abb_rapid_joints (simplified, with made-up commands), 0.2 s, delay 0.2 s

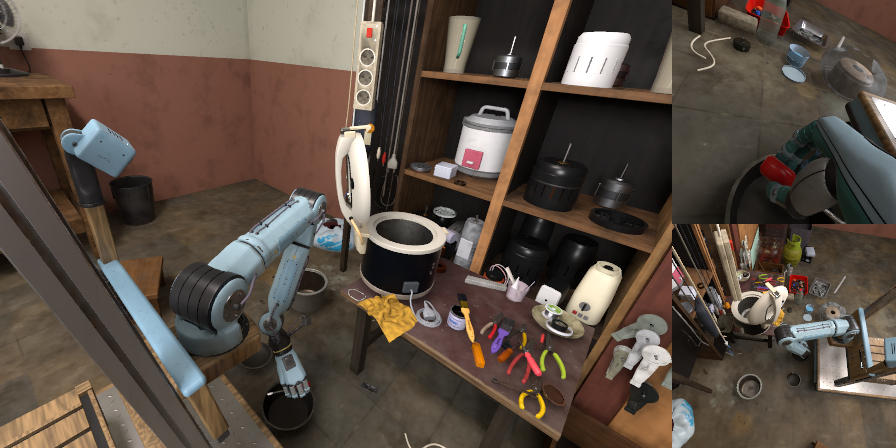R joints -19 79 3 137 70 -41 77, 547 -96 128, 21 -9 -97, -34 -94 1, 18, tips 15 30 124, 20 64 125, 5 61 125, -13 58 121, -27 60 109. Torso joints 150. Camera 84 -601 1078, 66 59 -46, 69 -72 7
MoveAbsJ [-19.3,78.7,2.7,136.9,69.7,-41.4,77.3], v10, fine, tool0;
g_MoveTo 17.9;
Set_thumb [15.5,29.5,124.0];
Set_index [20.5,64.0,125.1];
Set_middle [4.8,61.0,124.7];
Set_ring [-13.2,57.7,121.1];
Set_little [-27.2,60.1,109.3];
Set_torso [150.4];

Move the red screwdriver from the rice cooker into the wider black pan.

MoveAbsJ [-16.5,88.1,2.6,128.2,63.1,-40.9,79.5], v200, fine, tool0;
g_MoveTo 3.3;
Set_thumb [16.6,46.3,118.6];
Set_index [20.2,54.1,122.2];
Set_middle [4.9,57.8,123.6];
Set_ring [-12.3,55.4,120.7];
